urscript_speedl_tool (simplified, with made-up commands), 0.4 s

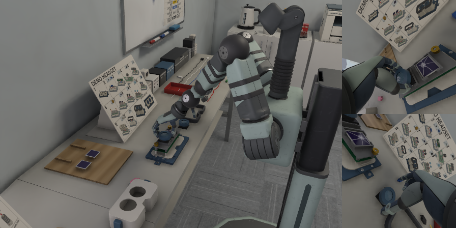R 80 683 1290, 0 100 -1, -98 0 19, 60, tips 13 -10 103, 13 88 104, 5 37 63, -9 34 56. L -5 665 1086, 0 100 0, 98 0 -19, 44, tips 13 -11 104, 17 -66 106, 3 -69 105, -10 -65 102. Base. Camera 752, 1 47 88, 100 -3 0

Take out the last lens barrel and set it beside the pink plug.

right: speedl(in_tool([0.033, 0.007, -0.085, 0.00, 0.01, 0.03]), a=5)
right: rq_move(138)
right: set_thumb([0.000, 0.041, -0.028])
right: set_index([0.000, -0.033, -0.017])
right: set_middle([0.000, 0.000, 0.000])
right: set_ring([0.000, 0.000, 0.000])
left: speedl(in_tool([-0.063, 0.000, -0.090, 0.00, 0.00, 0.00]), a=5)
left: rq_move(163)
left: set_thumb([0.000, 0.000, 0.000])
left: set_index([0.000, 0.000, 0.000])
left: set_middle([0.000, 0.000, 0.000])
left: set_ring([0.000, 0.000, 0.000])
set_base([0.000, 0.000, 0.000])
